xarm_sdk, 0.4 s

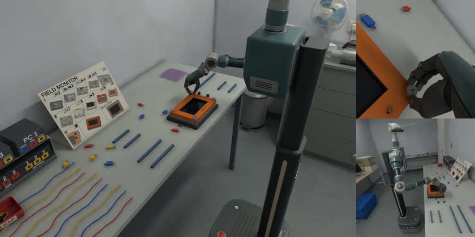R 519 -259 868, -1 0 -100, 95 31 -1, 11, tips 10 34 123, 25 60 125, 6 60 125, -10 43 56, -22 42 51. Base. Camera -196 1072 1715, 43 -70 -57, -86 -51 -2
arm.set_servo_cartesian([519.1, -258.9, 868.1, -179.6, -0.1, 107.8])
arm.set_gripper_position(99)
arm.move_thumb(10.0, 33.9, 123.2)
arm.move_index(24.7, 60.1, 124.9)
arm.move_middle(6.1, 60.1, 125.1)
arm.move_ring(-10.4, 43.2, 55.7)
arm.move_little(-21.9, 41.6, 51.0)
base.move(0.0, 0.0, 0.0)

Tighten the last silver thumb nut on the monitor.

arm.set_servo_cartesian([519.1, -256.3, 869.4, -180.2, 0.0, 59.3])
arm.set_gripper_position(0)
arm.move_thumb(21.3, 49.7, 118.1)
arm.move_index(22.5, 51.6, 121.9)
arm.move_middle(5.5, 50.1, 120.4)
arm.move_ring(-10.3, 42.8, 55.6)
arm.move_little(-21.3, 41.1, 51.5)
base.move(-0.1, 0.1, 0.0)
